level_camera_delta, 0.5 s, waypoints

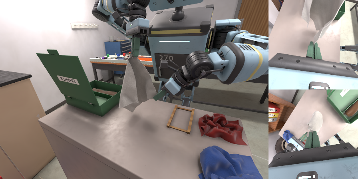R 0 90 527, -10 98 -19, -46 12 88, 2. L 86 269 467, -58 74 33, 49 0 87, 2. Base. Camera 420, -2 44 90, 100 5 0

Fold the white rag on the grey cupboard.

R474507529503524493501 L511472513489501481501 B500500500
